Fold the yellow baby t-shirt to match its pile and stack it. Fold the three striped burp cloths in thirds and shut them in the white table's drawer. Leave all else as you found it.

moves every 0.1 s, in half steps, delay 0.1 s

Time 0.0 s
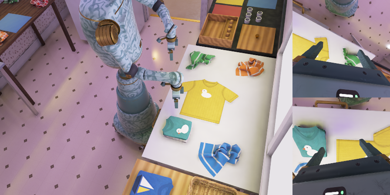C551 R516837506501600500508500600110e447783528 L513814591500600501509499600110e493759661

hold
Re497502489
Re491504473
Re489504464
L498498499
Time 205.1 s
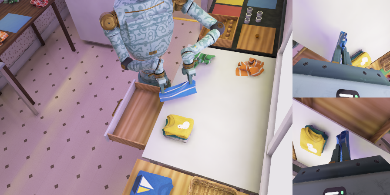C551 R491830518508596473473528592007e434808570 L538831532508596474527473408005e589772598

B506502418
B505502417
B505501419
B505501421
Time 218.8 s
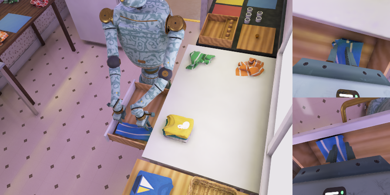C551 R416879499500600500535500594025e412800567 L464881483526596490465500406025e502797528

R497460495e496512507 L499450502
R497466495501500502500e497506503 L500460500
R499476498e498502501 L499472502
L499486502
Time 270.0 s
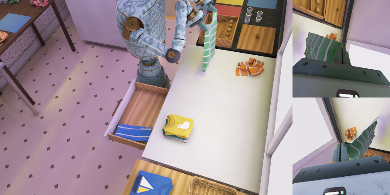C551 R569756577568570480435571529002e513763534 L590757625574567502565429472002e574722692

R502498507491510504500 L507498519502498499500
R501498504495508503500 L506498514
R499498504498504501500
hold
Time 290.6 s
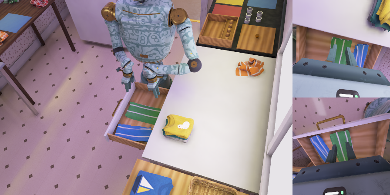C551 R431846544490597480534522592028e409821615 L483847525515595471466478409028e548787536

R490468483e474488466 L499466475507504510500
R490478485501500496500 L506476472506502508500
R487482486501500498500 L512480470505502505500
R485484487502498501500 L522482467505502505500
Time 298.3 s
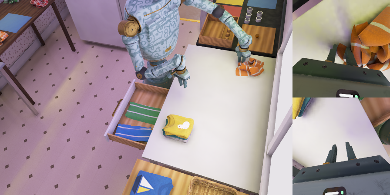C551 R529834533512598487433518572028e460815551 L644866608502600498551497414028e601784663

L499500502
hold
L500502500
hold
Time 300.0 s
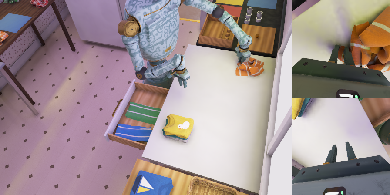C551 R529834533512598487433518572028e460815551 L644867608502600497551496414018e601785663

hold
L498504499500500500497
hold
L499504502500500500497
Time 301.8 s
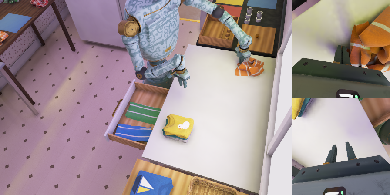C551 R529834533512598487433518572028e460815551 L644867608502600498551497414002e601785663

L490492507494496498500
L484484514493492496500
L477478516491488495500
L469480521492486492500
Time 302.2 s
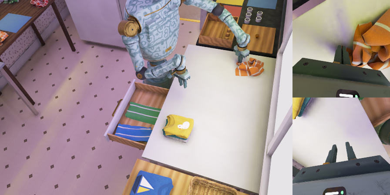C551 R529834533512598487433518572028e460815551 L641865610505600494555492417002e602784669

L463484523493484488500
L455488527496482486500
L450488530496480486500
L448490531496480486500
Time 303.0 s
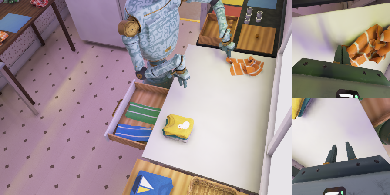C551 R529834533512598487433518572028e460815551 L622860621527596489571473435002e599778693

L449494525490482491500
L447496525490482491500
L450496523490484491500
L460496518492488492500
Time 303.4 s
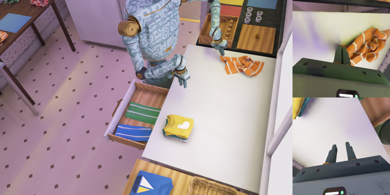C551 R529834533512598487433518572028e460815551 L611859626535593486576463447002e597777699

L472498511495490495500
L486500504
hold
hold
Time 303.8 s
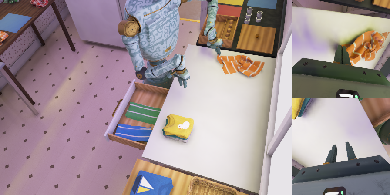C551 R529834533512598487433518572028e460815551 L606859628539591485578459453002e595777702

hold
hold
R512508487501496502500
R526518472503490503500
R541526456505484505500
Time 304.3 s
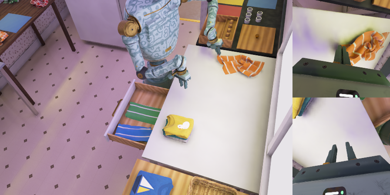C551 R530835531511599488432516571028e461815551 L606859629539591486578459452002e595777702

R552532446505480505500 L500498500498500499500
R556534439507480506500
R556534441507480506500e567466490 L498500501
R544526454503484505500
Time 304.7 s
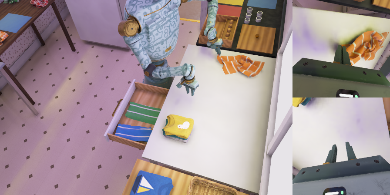C551 R541842519508600494422509562028e474812553 L606859628539591485578458453002e595777702

R532518467501488502500
R515508483
R505502495 L500498500
hold
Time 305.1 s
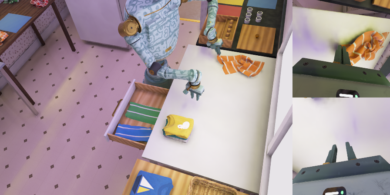C551 R547845514506600496418507556028e483806551 L606859629539591485578458453002e595777702

hold
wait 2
L499500498 B500500502
L500500494500502500500 B500500503
L500500492 B500500505
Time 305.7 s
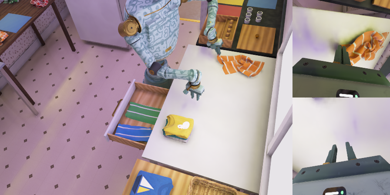C551 R548845514506600496417507556028e483806551 L606859628539591485578458453002e595777702

L499498489500502500500 B500500506
L497498489500502500500 B500500507
L497500487500504500500 B500500508
L499500483500504500500 B500500510
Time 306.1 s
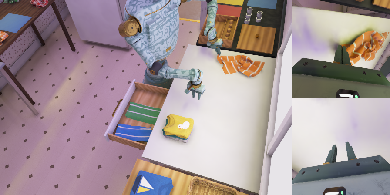C551 R550845515506600496416507555028e484806551 L606859628539591485578459453002e594779703

L499498481500504500500 B500500511
L500498479500504500500 B500500512
L498500477500506500500 B500500513
L498500477500506500500 B500500514
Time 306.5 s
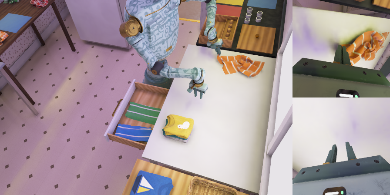C551 R554845517506600496415507552028e487806551 L606859628539591485578459453002e592781704

L499498475500506500500 B500500515
L497498472498506499500 B500500516
L498500470498506499500 B500500517
L497500468500508500500 B500500518
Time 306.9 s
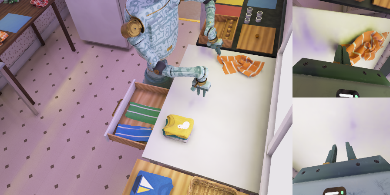C551 R560845521506600497412507547028e491806552 L606859628539591485578459453002e588784705

L498498468501508498500 B500500520
L497498466501508498500 B500500521
L497500466500508500500 B500500521
L498500462500508500500 B500500521
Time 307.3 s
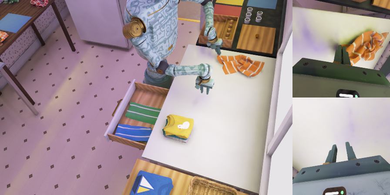C551 R565845525507600497410507543028e495806552 L606859628540591485578458453002e585787706

L496498462500508500500 B500500522
L496500462500510500500 B500500523
L497500460498510499500 B500500523
L497498458498510499500 B500500524
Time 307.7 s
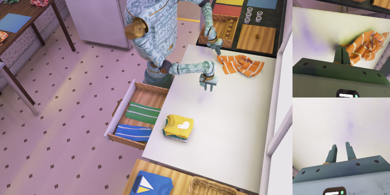C551 R573845532507600497407507536028e501806554 L606859628539591485578458452002e580791707

L497498460500510500500 B500500525
L497498458500510500500 B500500525
L497500458500510500500 B500500525
L497500458500510500500 B500500525
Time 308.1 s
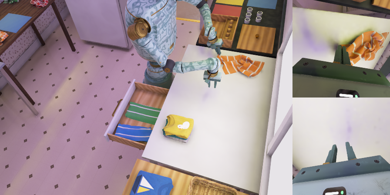C551 R579845538507600498405507530028e506806555 L606859628539591485578459452002e577793708

L498498456500510500500 B500500525
L496498455498510499500 B500500525
L495500457498510499500 B500500526
L495500457500510500500 B500500526
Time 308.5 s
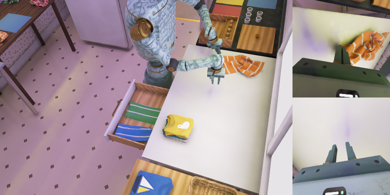C551 R586846546507600498403507522028e511806557 L606859628539591485578458452002e573795708

L496498455500510500500e512502464 B500500525
L498498456500510500500 B500500525
L499498458500510500500 B500500525
L497498458498510499500 B500500525
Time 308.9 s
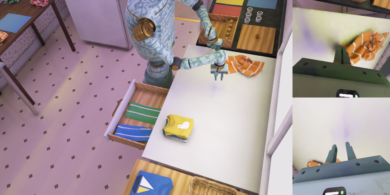C551 R592846554507600499401507515028e517806559 L606859628539591485578459452002e569796707

L495498457498508499500 B500500524
L497500460500508500500 B500500524
L496500462500510500500 B500500524
L496498462500510500500 B500500523
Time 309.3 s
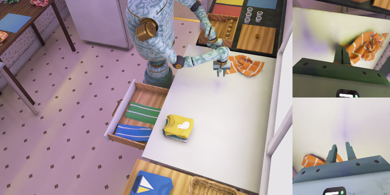C551 R598846562507600500401507508028e522806562 L606859629539591485578459453002e565798706

L498498462500508500500 B500500522
L498500462500508500500 B500500521
L498500464500508500500 B500500521
L497498466501508498500 B500500520
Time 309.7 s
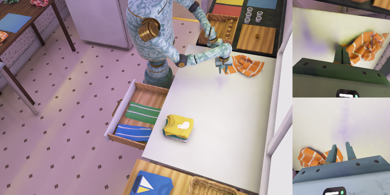C551 R602846570507600500400507501028e527806565 L607859629539591485578459453002e562798705

L497498468498508499500 B500500519
L496500470500508500500 B500500518
L498500470500506500500 B500500517
L497498472500506500500 B500500516
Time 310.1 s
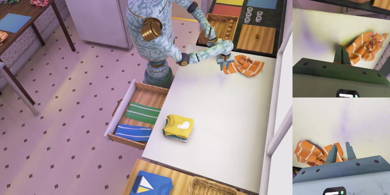C551 R605845576507600500400507496028e531806568 L606859629539591485578459453002e559799705

L499498475500506500500 B500500515
L498498477500506500500 B500500514
L498498477498504499500 B500500513
L500500479498504499500 B500500512
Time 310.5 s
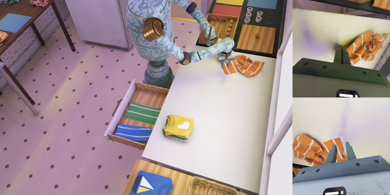C551 R608845582507600501401507491028e533806570 L606859629539591485578459453002e557799704

L499500483500504500500 B500500511
L498498485500504500500 B500500510
L497498487 B500500508
L499500487500502500500 B500500507
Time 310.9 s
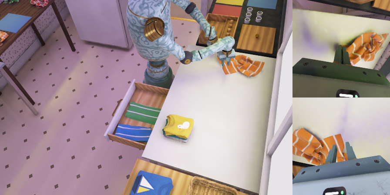C551 R609845586507600501401507488028e536806572 L606859629539591485578459453002e555799703

L499500489 B500500505
L498498493500502500500 B500500504
L499498496 B500500503
hold
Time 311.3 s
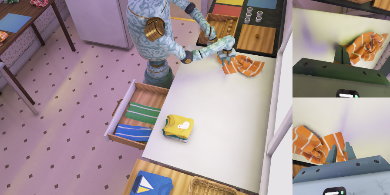C551 R610846588507600501401507487028e537806573 L606859629539591485578459453002e554799703

hold
hold
R502516499499498502500
R507534498499494504500
R509548496499490504500
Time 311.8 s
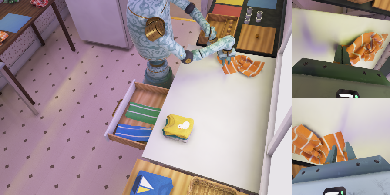C551 R610847588507600501401507486028e537806573 L606859629539591485578459453002e554799703

R509554496498488506500
R507550496499492504500
R504544499499494502500
R501538498
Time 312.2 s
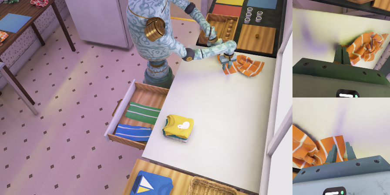C551 R612858587502600501402502479028e539804577 L607859629539591485578459453002e554799703

R500532500
R500522500
R500514500
hold
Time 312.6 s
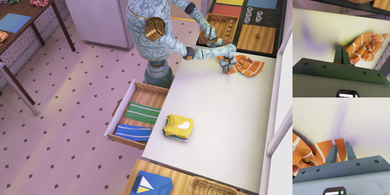C551 R613865587502600501402502478028e540803579 L607859629539591485578459453002e554799703

hold
hold
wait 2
R498502499
R498504499
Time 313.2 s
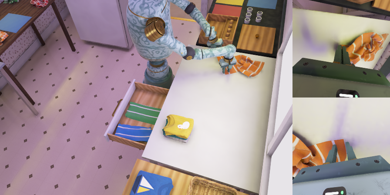C551 R613865587502600500402502478028e540803579 L607859629539591485578459453002e554799703

R500504500
R500504500
hold
hold
R498504499499500502497
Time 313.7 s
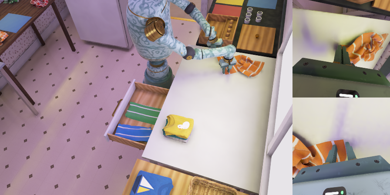C551 R613866587503600500402503478028e540803579 L606859629539591485578459453002e554799703

hold
R498504501500500500497
hold
R498504501499500502497
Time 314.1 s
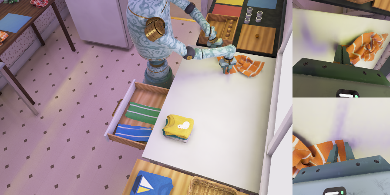C551 R613866587503600500403503478023e540803579 L606859629539591485578459453002e554799703

hold
R498504499501500502497
hold
R498504499500500500497
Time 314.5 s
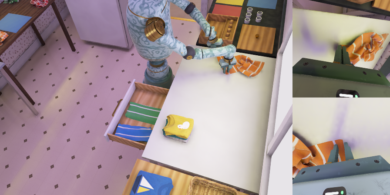C551 R613866587502600500403502478019e540802579 L606859629539591485578459453002e554799703

hold
R496504501500500500497
hold
R498506499499500502497
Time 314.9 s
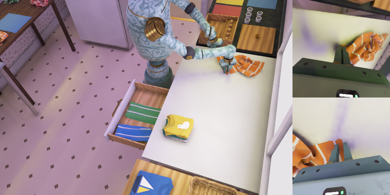C551 R613866587503600500403503478015e540803579 L606859629539591485578459453002e554799703

R498504499
R496504499499500502497
hold
R496506499500500500497
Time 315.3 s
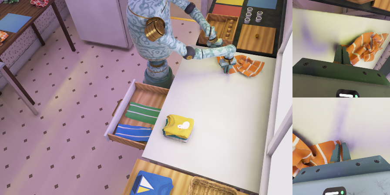C551 R613866587502600500403502478009e540803579 L606859629539591485578459453002e554799703

hold
R496504499499502502497
hold
hold
